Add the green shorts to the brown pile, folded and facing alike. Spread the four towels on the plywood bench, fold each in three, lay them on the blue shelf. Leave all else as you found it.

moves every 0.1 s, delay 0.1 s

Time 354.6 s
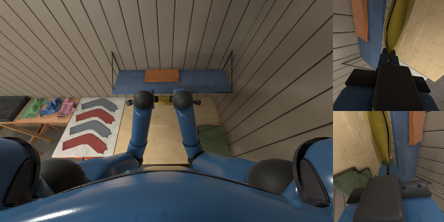C558 R515629353499577564499436577009e541647273 L478629353499577564501564423011e460647272 E500558

L503499500501500501500 B504466489
B505456486
B505449483
B505447482
B505450483
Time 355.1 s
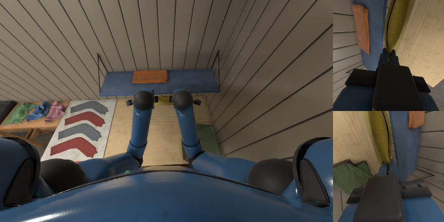C558 R514629353499577564499436577009e538647273 L478629353498577564501564423011e458647271 E500558

B505457486
B504467489
B502479493
hold
hold
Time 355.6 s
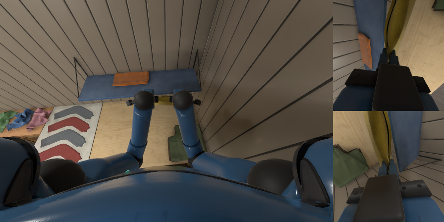C558 R514629353499577564499436577009e537647273 L477629353498577564501564423011e457648271 E500558

hold
hold
hold
hold
hold
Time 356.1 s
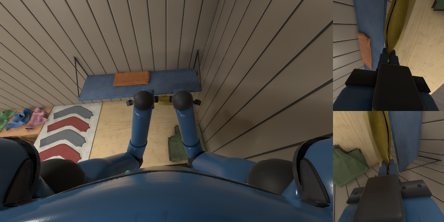C558 R515629353499577564499436577009e540647273 L478629353499577564501564423011e459648272 E500558

hold
hold
hold
hold
hold
